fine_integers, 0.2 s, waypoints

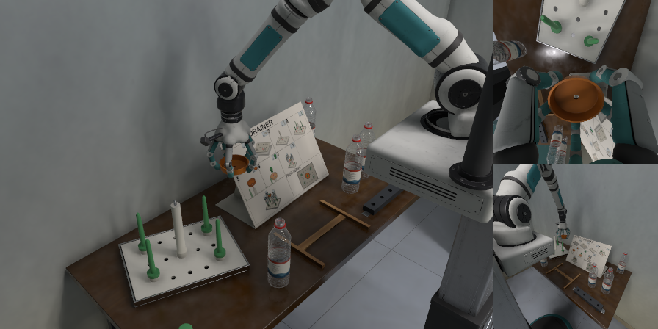R 561 249 267, 0 0 -100, 55 -84 0, 81, tips 0 -47 146, 46 -15 146, 29 40 146, -29 40 147, -46 -14 147. Base. Camera -256 1028 997, 59 -60 -54, -72 -69 -2
56104,24870,26714,30076,8972,-84,8107,0,-4726,14624,4554,-1456,14645,2875,3959,14614,-2916,3990,14678,-4601,-1446,14655,0,0,0

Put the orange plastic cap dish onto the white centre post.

58182,34436,26812,30123,8986,-27,6652,0,-3635,14361,3059,-1025,14343,1869,2632,14233,-1982,2490,14346,-2996,-668,14255,0,-63,-3
